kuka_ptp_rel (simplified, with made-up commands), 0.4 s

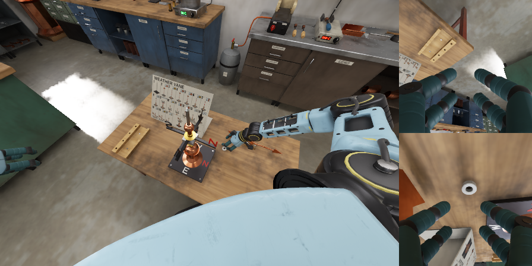R joints 68 67 -122 97 61 -14 -78, 418 -311 81, 35 28 -90, -61 79 1, 37, tips 19 -27 131, 19 27 132, -19 27 131, -19 -27 131. L joints 105 105 -101 126 77 -67 -66, 434 421 397, 50 0 -87, -1 100 0, 21, tips 19 19 131, 19 -19 131, -19 -19 131, -19 19 131. Torso joints 793. Base. Camera 118 -23 780, 51 -18 -84, -34 -94 0

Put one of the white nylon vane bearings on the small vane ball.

R: PTP_REL {A1 -1.04, A2 -1.06, A3 0.02, A4 -1.71, A5 -0.26, A6 0.98, A7 0.69}
R: GRIP(37.5)
L: GRIP(21.4)
